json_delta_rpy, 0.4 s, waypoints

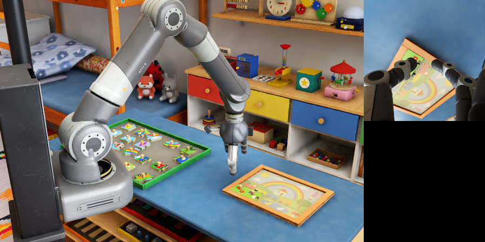R 583 111 87, 0 -2 -100, 58 82 -2, 27, tips 0 -26 175, 30 116 164, 0 24 178, -30 116 164. Base. Camera -130 -1078 845, 37 84 -39, 91 -40 -2

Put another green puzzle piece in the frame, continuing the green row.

{"arm": {"position": {"x": -42.0, "y": 153.0, "z": 0.1}, "rotation": {"roll": 0.2, "pitch": -0.1, "yaw": -20.2}, "thumb": {"thumb_x": 0.0, "thumb_y": -0.2, "thumb_z": -0.1}, "index": {"index_x": 0.0, "index_y": 8.9, "index_z": -7.2}, "middle": {"middle_x": 0.0, "middle_y": 0.0, "middle_z": -0.1}, "ring": {"ring_x": 0.0, "ring_y": 8.9, "ring_z": -7.2}}}
